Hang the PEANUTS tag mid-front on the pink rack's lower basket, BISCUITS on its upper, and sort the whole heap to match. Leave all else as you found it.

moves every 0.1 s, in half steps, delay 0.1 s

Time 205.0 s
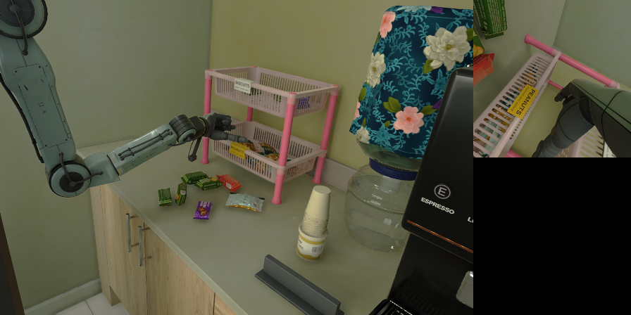C524 R506607541594520529470501596083t520487647i519625648m508552590r486549579e395612451

R475532427493508526500
R496536438491512530500
R510536450491512534500
R522534459493512534500
R529534465493512534500
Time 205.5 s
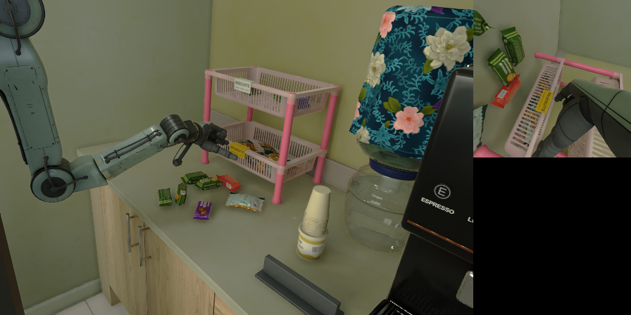C524 R502617523587545520478501597083t520487647i519625648m508552590r486549579e388613445

R531534469493512534500
R533534469495512534500
R533536469495512534500
R533538469495512534500
R533544469497512534500
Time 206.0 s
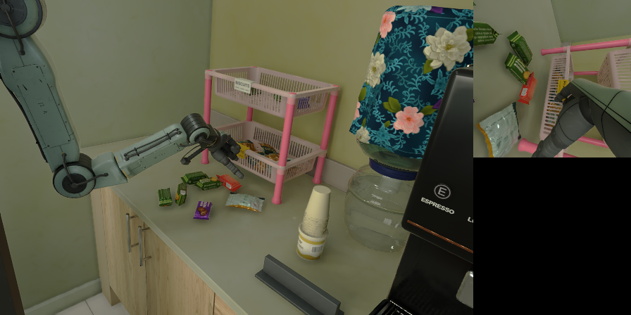C524 R510628514569572508489500599083t520487647i519625648m508552590r486549579e401611450

R533546469497510532500
R527544475499508526500
R521540481499506518500
R510524490498504510500
R502506496
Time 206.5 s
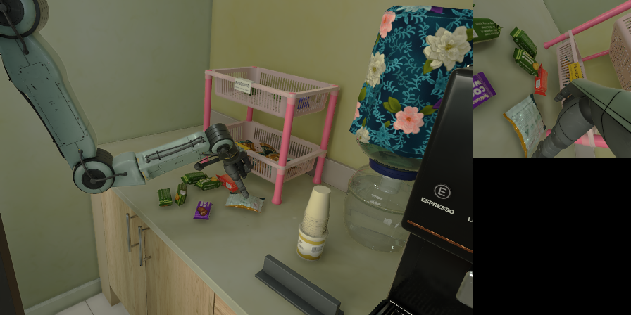C524 R517641507550587502496500600083t520487647i519625648m508552590r486549579e413608451

hold
hold
hold
hold
hold
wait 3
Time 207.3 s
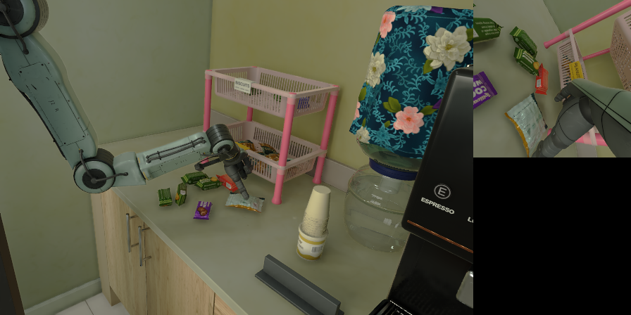C524 R517641507549587501497500600083t520487647i519625648m508552590r486549579e414608452

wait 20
R500522496500504500500t500503501i500494502
R502544492500506500500t500507501i500491501
R500554492500506500500t500510501i500488501
R500552494500506498500t499510500i500490500
R500544498t499510500i500490500
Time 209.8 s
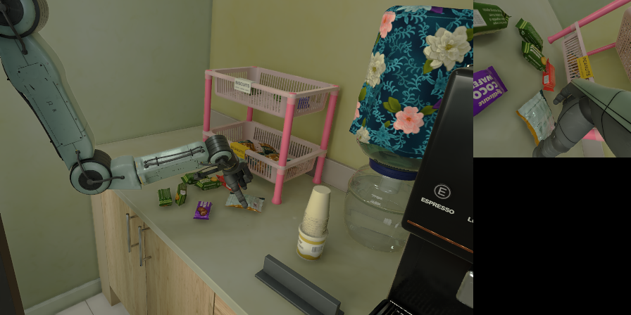C524 R517650505549587499501500600068t520496649i520613650m508552590r486549579e412609451

R500530500t500510500i500490500
R498516500500500500500t500511500i500489500
Rt500511500i500489500
Rt500511500i500489500
Rt500511500i500488500
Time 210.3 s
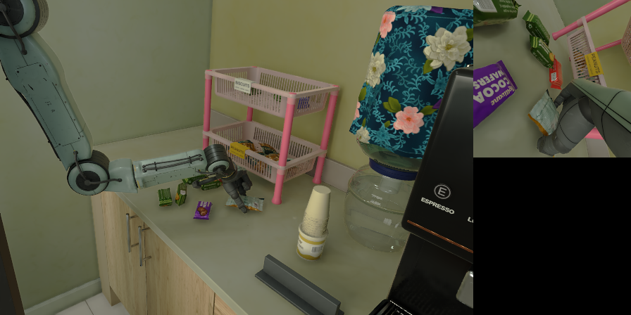C524 R517656505550587499502500600045t519511649i519598650m508552590r486549579e410609450

Rt500510500i500488500
Rt501510500i501488500
Rt501510500i502487500
Rt501510500i502486500
Rt501511500i502486500
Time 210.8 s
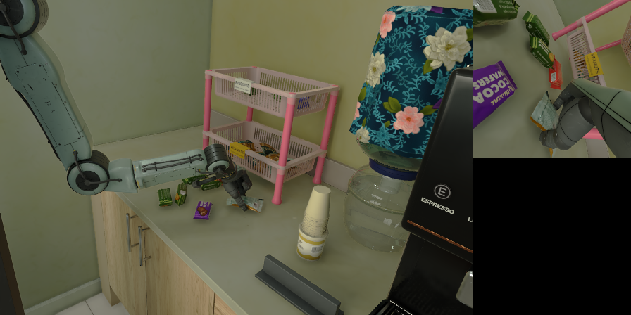C524 R517655505550587499502500600027t519523649i520586651m508552590r486549579e410609450

Rt500512500i500495499
Rt500513499
Rt500504499i502487498
Rt501505498i502483497m500500497r500500498
R500500498t501508497i503480496m500499496r500500496
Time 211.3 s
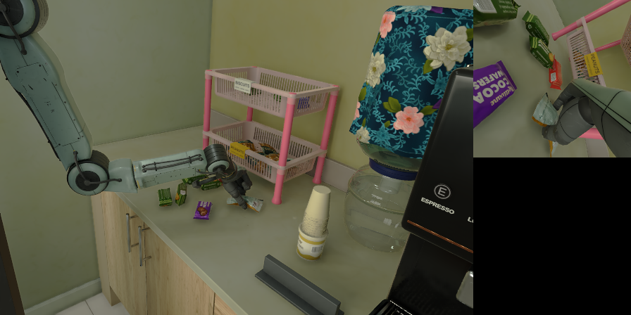C524 R517655505550587499502500600015t519532649i520580651m508552590r486549579e410609450

R500482498i502484496m500500496
R502460500i502489497m500500496r500500497
R502438502t501504500i501495499m500500496r500500497
R500430500t500501500i500499500m500500496r500500497
R500438500t500502500i500498500m500500496r500501497
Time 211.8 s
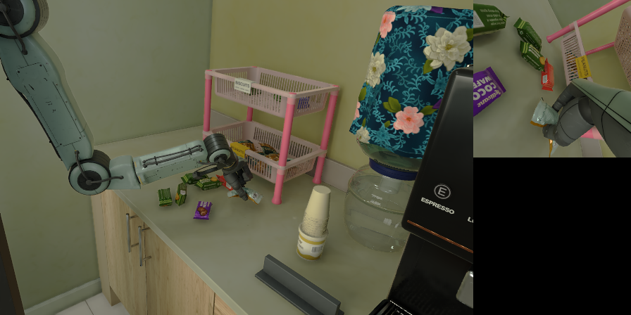C524 R517645505550587499502500600006t520535648i522568649m508552583r486549573e411609451

R500452500t500504499i500495499m500501497
R502474502t500506499i501493498m500501497r500501498
Rt500508499i501492498r500501497
Rt501508499i502492498m500501498
Rt501509498i502491497r500501498
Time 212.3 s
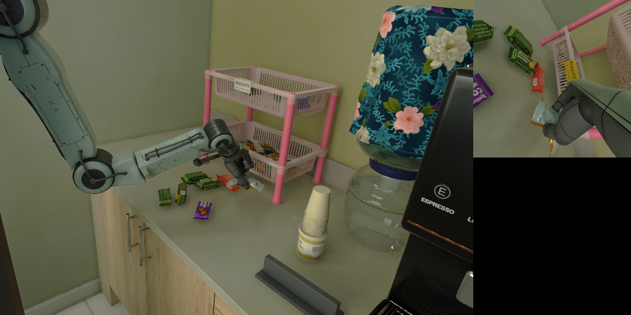C524 R517637505550587499502500600004t519537648i522566650m508553578r486551569e413608451

Rt501507499i501492498m500500498
Rt500504499i500495498m500500499
Rt500503500i500496499m500499501r500500501
Rt500502500m500499503r500499503
Rt500502500i500497500m500499505r500499504
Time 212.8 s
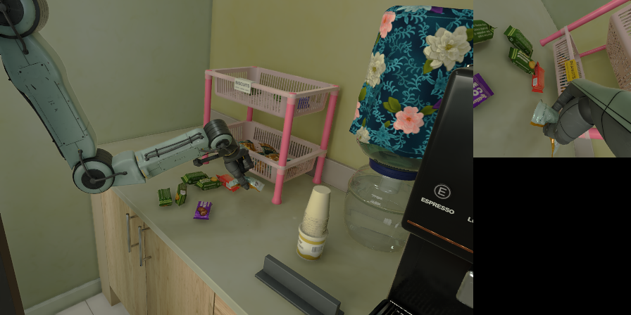C524 R517637505550587499502500600004t519537649i522566650m508553578r486551569e413608451

Rm500500505r500499504
Rm500500505r500499504
Rr500499503
R498498500t501504499m500500503r500499503
R488486508500498494500t501508499i501492498
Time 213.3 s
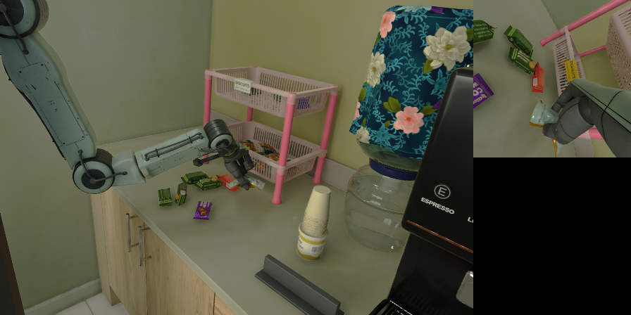C524 R517637505550587499502500600005t519536649i522566651m508553584r486549575e413608451

R473470521499494484500t501512497i502488496m500500498r500500498
R459454532501490476500t501512497i502488496m500500496r500500497
R448442542501488470500i502489496r500500497
R446436548501488468500m500500496r500501497
R448436550501486468500m500500496r500501497
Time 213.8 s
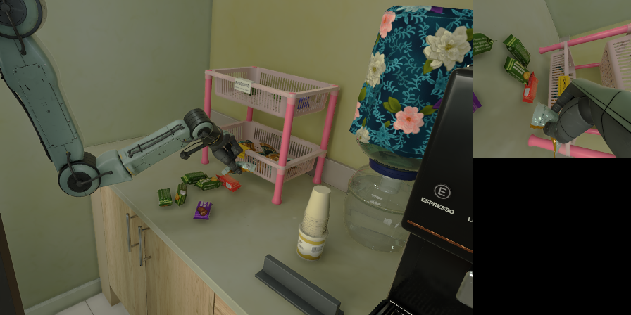C524 R506623515568573504493500600001t519539648i522563650m508553581r486549572e401611450

R450438552501486468500r500501497
R452438556501484468500m500501497r500501497
R454438562501482470500
R459438566501482470500r500501498
R473448573501484472500
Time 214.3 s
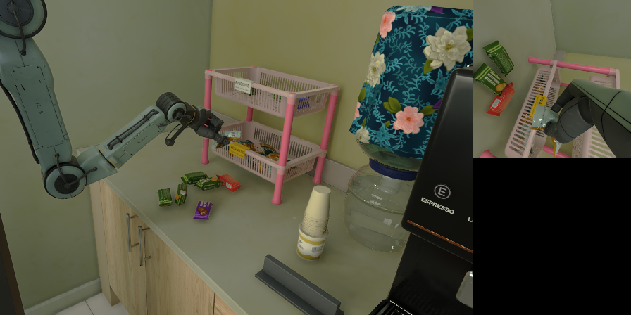C524 R494604531586549517479504598001t518539648i522563650m508554576r486551568e393613449

R493460582503484472500
R519480583505488476500
R541500578507492482500
R555514574509496484500
R561522568510498488500
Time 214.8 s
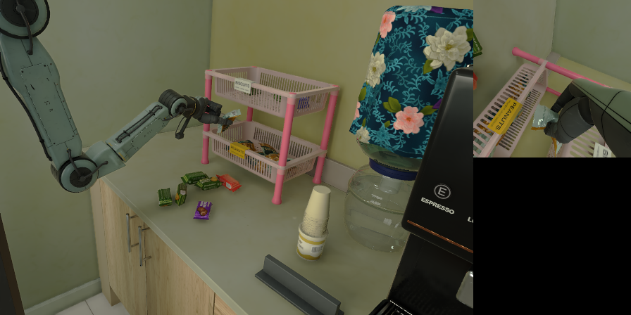C524 R499599552592531526471506596001t518539648i522563650m508554576r486551567e398611456

R563524566510500490500
R563526564510500492500
R554534554504500504500
R544540540499500520500
R529538527495500528500
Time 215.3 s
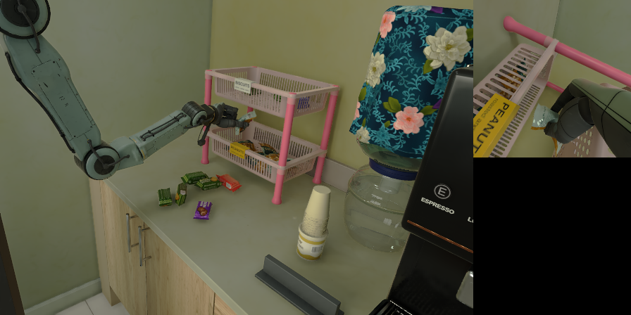C524 R514606569593526527472501596001t518539648i522563650m508554576r486551567e409607467

R519534513493500530500
R512530508491498528500
R510528508491498528500
R510528508493500528500
R510528506493500528500t503509498i501491497
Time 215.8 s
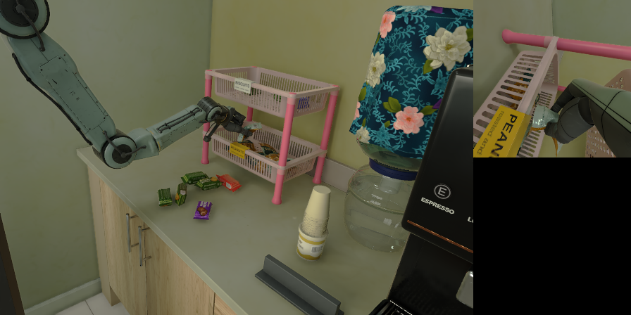C524 R519617573582552525471500596001t517539648i522563650m508554576r486551567e419601475

R508526506493500526500t503508498i501492497
R508520506493500522500t503509498
R504512504t502507499i501492498
R502502500498500504500t503509498i502491497
Rt502506499i501493498
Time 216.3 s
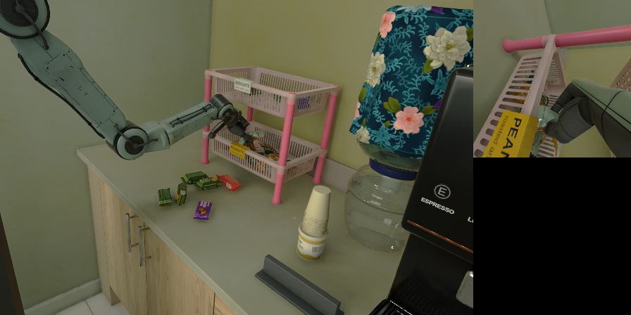C524 R520623575571567521471500596001t517539649i522564651m508554576r486551567e427596479

Rt503505499i501495498m500500502r500500502
R498500500i500495499m500499503r500499503
Rm500499504r500499504
Rt502504499m500499504r500499503
R500500500t502505499r500499503
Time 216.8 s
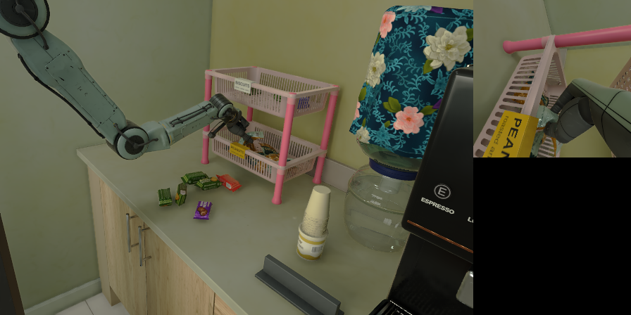C524 R520623575571567521471500596002t518538649i522564651m508553580r486550571e427596480

Rt502499500i500503500m500500503r500499503
R500502500t502482502i498525503m500500505r500499505
Rt502466500i498539501m500500507r500499506
R500502500t501467499i498541499r500499505
Rt500478498i499528496
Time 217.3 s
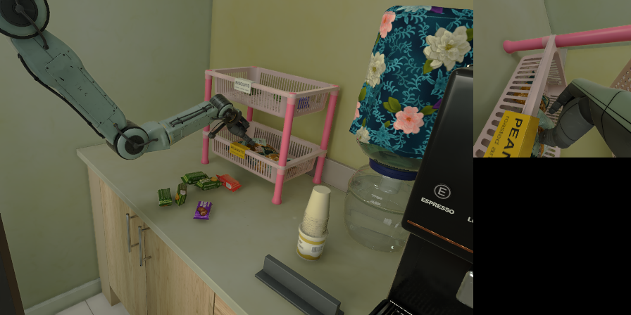C524 R520623575571567521471500596049t520507650i520599653m508552589r487548579e427596480

Ri499515497
Rt500497500
hold
Ri500501500
hold
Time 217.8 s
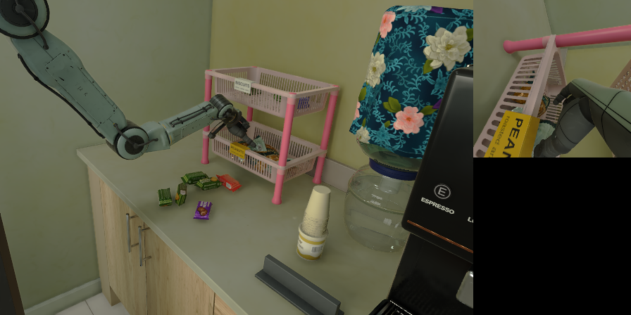C524 R520623575571567521471500596066t520498649i519613650m508553589r487548580e427596480

R498492498502500494500
R494482496505500486500
R490474492507500476500
R488468490509500468500
R488464490511500466500
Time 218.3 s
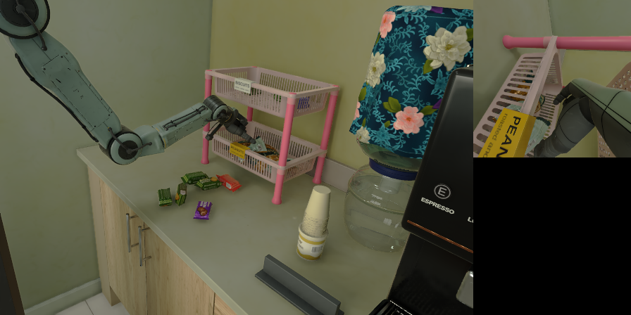C524 R519618573579556524471500596066t520498649i519614650m508553589r487548580e423599477

R488464492511500466500
R485464487511500466500
R479466479509500466500
R460474462507500472500
R442484442505500480500
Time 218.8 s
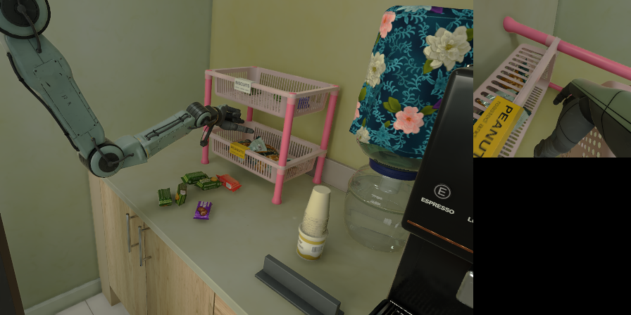C524 R515607569593526528471500596066t520498649i519614650m508553589r487548580e412606469

R431494431504498488500
R429502425
R433510423498506504500
R437514422496514510500
R449516432497520514500
